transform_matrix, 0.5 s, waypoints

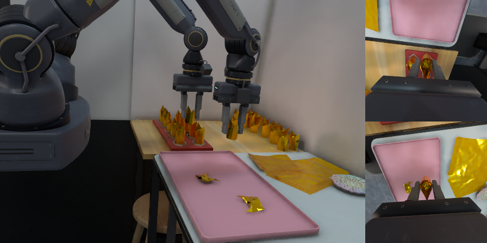R 544 -111 116, 0 0 -100, 100 -1 0, 32. L 473 50 116, 1 -1 -100, -100 -3 -1, 32. Base. Camera 201 -862 322, 26 94 -24, 97 -25 8
right matrix: 0.013 1.000 0.001 0.544 1.000 -0.013 0.003 -0.111 0.003 0.001 -1.000 0.116; gripper: 0.032
left matrix: 0.035 -0.999 0.010 0.473 -0.999 -0.035 -0.008 0.050 0.008 -0.009 -1.000 0.116; gripper: 0.032
base: 0.000 0.000 0.000

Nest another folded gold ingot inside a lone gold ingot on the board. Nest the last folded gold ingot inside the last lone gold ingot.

right matrix: 0.005 1.000 -0.001 0.494 1.000 -0.005 0.001 0.064 0.001 -0.001 -1.000 0.116; gripper: 0.031
left matrix: 0.016 -1.000 0.008 0.502 -1.000 -0.016 -0.003 0.240 0.003 -0.008 -1.000 0.115; gripper: 0.031
